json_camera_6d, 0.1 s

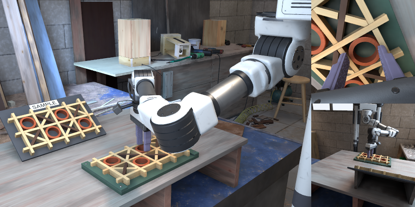R -42 138 1093, 0 95 31, -45 -28 85, 49. Base. Camera 515, 1 -95 -31
{"arm": {"position": [-0.042, 0.138, 1.093], "rotation": [-0.893, 0.137, -0.428, -0.449, -0.276, 0.850], "gripper": 0.049}, "base": [0.000, 0.000, 0.000]}

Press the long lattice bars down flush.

{"arm": {"position": [-0.042, 0.145, 1.097], "rotation": [-0.887, 0.141, -0.439, -0.461, -0.274, 0.844], "gripper": 0.049}, "base": [0.000, 0.000, 0.000]}
